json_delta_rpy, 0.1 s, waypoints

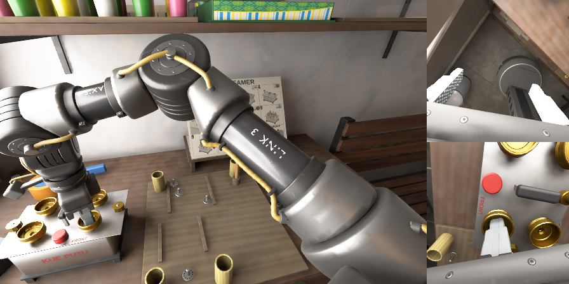R 540 22 140, 1 0 -100, 100 6 1, 0. L 358 396 282, 0 0 -100, 10 -99 0, 110. Base. Head -34 32. Camera 120 -51 543, 70 -48 -52, -56 -83 0

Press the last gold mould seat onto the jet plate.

{"right": {"position": {"x": -0.3, "y": -0.6, "z": -9.1}, "rotation": {"roll": -0.4, "pitch": 0.8, "yaw": 0.2}}, "left": {"position": {"x": 3.2, "y": 0.1, "z": -0.8}, "rotation": {"roll": 0.1, "pitch": 0.1, "yaw": -0.6}}, "head": {"pan": 0.5, "tilt": 0.2}}
